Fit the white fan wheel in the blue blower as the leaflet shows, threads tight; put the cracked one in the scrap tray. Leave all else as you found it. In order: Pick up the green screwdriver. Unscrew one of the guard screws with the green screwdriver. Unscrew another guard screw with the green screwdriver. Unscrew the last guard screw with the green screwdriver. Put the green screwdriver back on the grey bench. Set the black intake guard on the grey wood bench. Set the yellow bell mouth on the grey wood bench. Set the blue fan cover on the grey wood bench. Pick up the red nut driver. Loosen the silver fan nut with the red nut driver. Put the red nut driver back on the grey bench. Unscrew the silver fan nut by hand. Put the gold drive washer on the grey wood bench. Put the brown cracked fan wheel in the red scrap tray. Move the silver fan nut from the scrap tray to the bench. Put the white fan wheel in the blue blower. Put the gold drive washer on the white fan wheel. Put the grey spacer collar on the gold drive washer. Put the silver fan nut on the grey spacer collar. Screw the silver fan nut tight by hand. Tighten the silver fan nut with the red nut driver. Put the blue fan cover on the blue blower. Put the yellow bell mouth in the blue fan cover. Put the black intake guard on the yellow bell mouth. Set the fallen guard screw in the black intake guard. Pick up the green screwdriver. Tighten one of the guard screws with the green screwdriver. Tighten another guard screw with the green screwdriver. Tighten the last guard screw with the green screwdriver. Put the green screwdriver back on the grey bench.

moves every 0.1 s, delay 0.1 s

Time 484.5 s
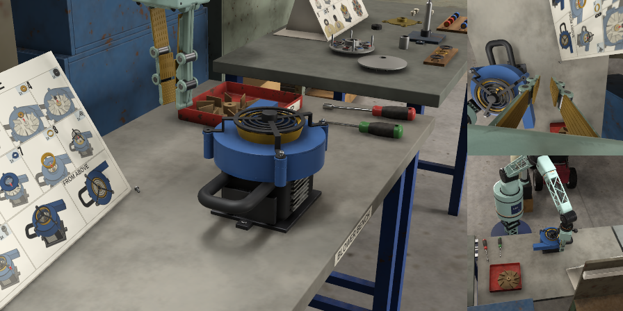C525 R472610545502600499424502565030e573464534

R458530512500476503500
R471541508501484503500
R485549505501491503500
R495553501
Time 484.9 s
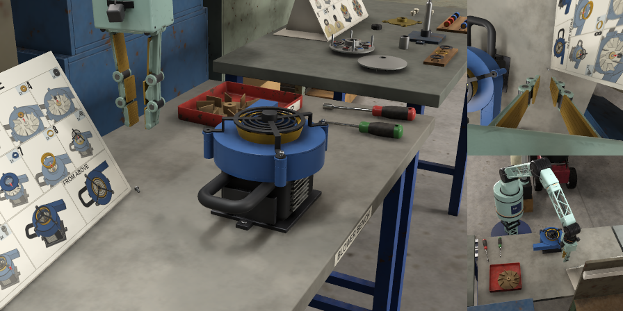C525 R457623549502600499408502540030e559480538

R498552501
R500544500
R500531500
R501516500
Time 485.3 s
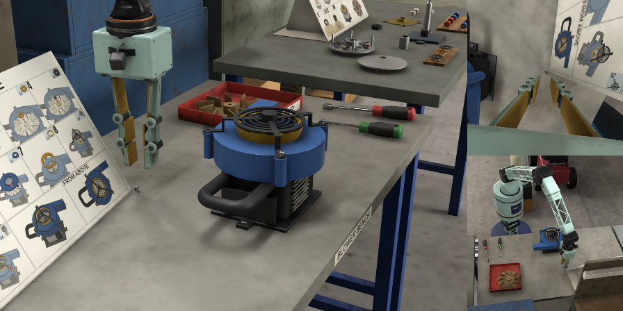C525 R457643550501600500408501538030e553490538

hold
hold
hold
R500501500
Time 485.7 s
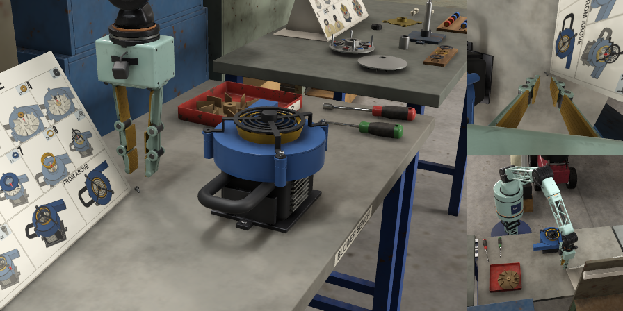C525 R457645550500600500408500538030e552491538

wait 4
R500501500
R500503499
R499506499
R499507499
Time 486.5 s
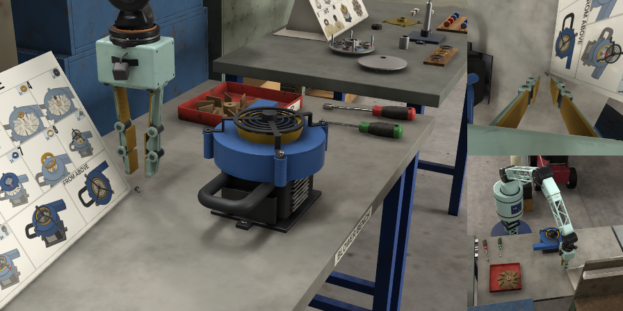C525 R457646550500600500408500538030e552492538

R500506499
R500505499
R500506500
R500507500
